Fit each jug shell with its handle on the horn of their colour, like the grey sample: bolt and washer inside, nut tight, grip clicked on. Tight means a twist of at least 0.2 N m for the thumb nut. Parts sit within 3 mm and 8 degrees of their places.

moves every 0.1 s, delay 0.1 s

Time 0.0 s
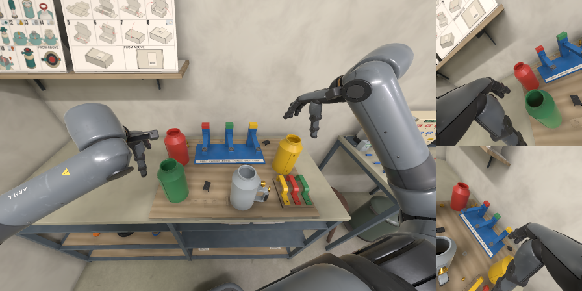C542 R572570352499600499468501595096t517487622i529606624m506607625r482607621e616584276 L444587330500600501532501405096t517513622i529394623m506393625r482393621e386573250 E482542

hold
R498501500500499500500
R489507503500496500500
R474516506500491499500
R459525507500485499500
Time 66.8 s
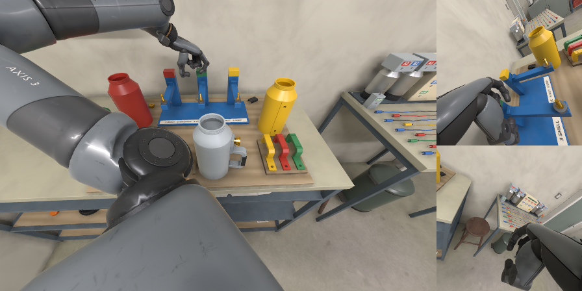C550 R663550240500600500546501589007t517530607i525563609m506544575r487540566e612559164 L475565398503600505419506442019t517478607i526429609m506456575r487460566e420514302 E553550

L458497534499490501500
L457497533499490500500
L458500532499490500500
L460506531499491501500
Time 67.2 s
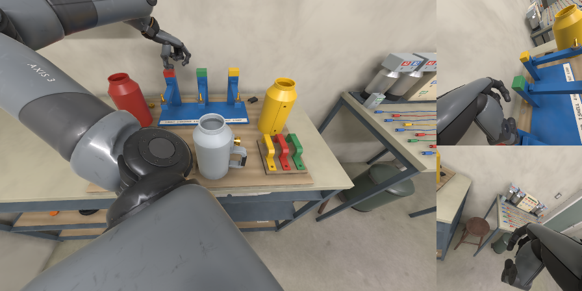C550 R663550240500600500546501589007t517530607i525563609m506544575r487540566e611559164 L457564412502600503429504430019t517478607i526429609m506456575r487460566e422516309 E553550

L466517526499493501500
L473527521500494501500
L481539515500496501500
L487547510500497501500
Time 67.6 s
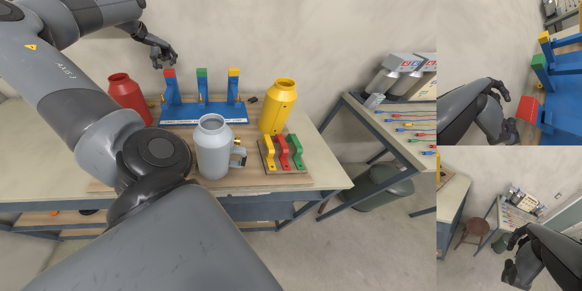C550 R663550240500600500546501589007t517530607i525563609m506544575r487540566e612559164 L443573422501600502436502423019t517478607i526429609m506456575r487460566e425520317 E553550

L490551507500498500500
L491552506501498500500
L492549506501498500500
L493543505
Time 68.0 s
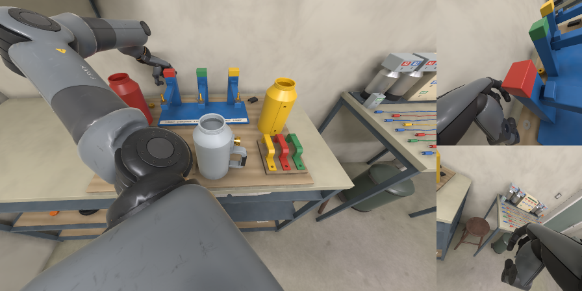C550 R663550240500600500546501589007t517530607i525563609m506544575r487540566e612559164 L439595426501600502438502421020t517478607i526429609m506456575r487460566e428524324 E553550

L495531504500499501500
L497519502
L498508500
L499502500
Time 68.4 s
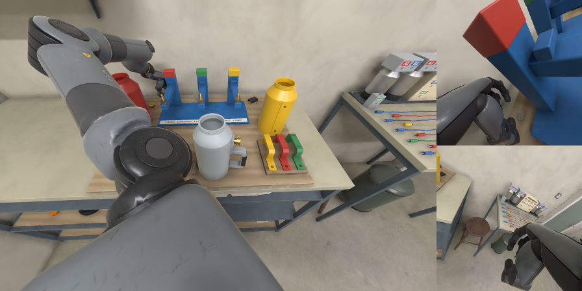C550 R663550240500600500546501589007t517530607i525563609m506544575r487540566e611559164 L437607427500600501439501421020t517478607i526429609m506456575r487460566e430527327 E553550

hold
hold
hold
hold
L500502500
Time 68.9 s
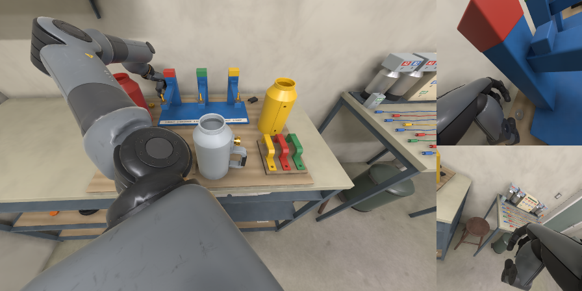C550 R663550240500600500546501589007t517530607i525563609m506544575r487540566e612559164 L437607427500600502439501421020t517478607i526429609m506456575r487460566e431527328 E553550

L501505500
L501511500499500499500
L501515500
L501515501
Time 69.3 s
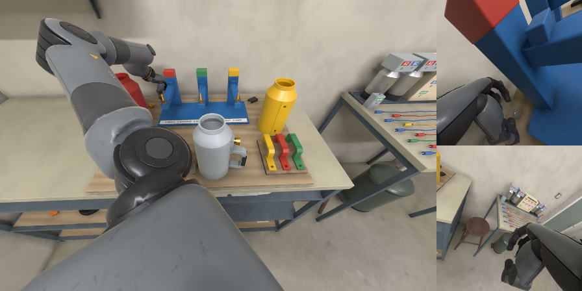C550 R663550240500600500546501589007t517530607i525563609m506544575r487540566e612559164 L437611427501600501439501421020t517478607i526429609m506456575r487460566e432528330 E553550

L500514500
L499510499
L500505500
hold
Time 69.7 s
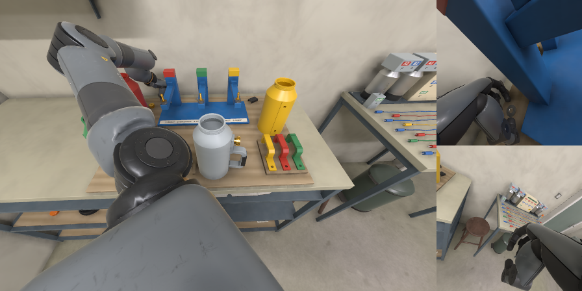C550 R663550240500600500546501589007t517530607i525563609m506544575r487540566e612559164 L437616428501600501439501421020t517478607i526429609m506456575r487460566e434529332 E553550

L500501500
hold
Lt500495500i500505500
hold
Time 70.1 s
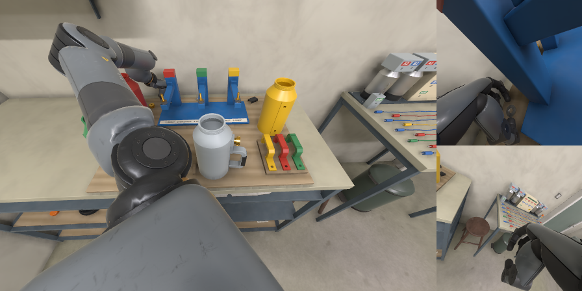C550 R663550240500600500546501589007t517530607i525563609m506544575r487540566e611559164 L437616428501600501439501421018t517478607i526429609m506456575r487460566e434530332 E553550

Li500505500
Li500505500
Lt500499500i500505500
Lt500499500i500505500
